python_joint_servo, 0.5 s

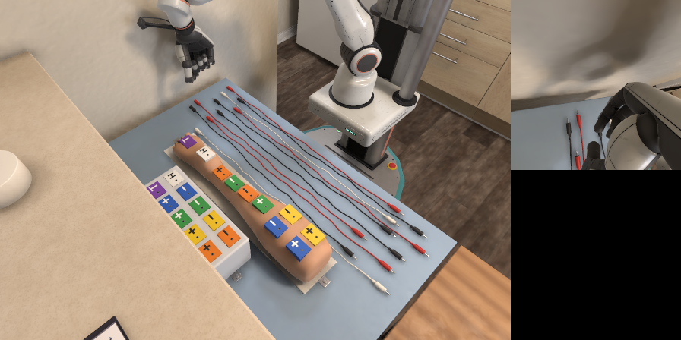R joints 32 24 80 -43 100 73, 545 -325 128, 24 34 -91, -66 -63 -41, 7, tips 25 46 155, 25 88 157, 9 62 106, -14 57 94, -31 55 85. Torso joints 362. Base. Camera 1013 553 860, -39 -48 -79, -74 67 -3
arm.servo_j([0.563, 0.413, 1.394, -0.745, 1.752, 1.266])
arm.gripper.move(0.007)
arm.move_thumb(0.025, 0.046, 0.155)
arm.move_index(0.025, 0.088, 0.157)
arm.move_middle(0.009, 0.062, 0.106)
arm.move_ring(-0.014, 0.057, 0.094)
arm.move_little(-0.031, 0.055, 0.085)
torso.move(0.362)
base.move(0.000, 0.000, 0.000)

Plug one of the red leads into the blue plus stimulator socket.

arm.servo_j([0.456, 0.605, 1.276, -1.011, 1.981, 1.916])
arm.move_thumb(0.024, 0.046, 0.155)
arm.move_index(0.025, 0.087, 0.157)
arm.move_ring(-0.014, 0.057, 0.093)
arm.move_little(-0.030, 0.055, 0.084)
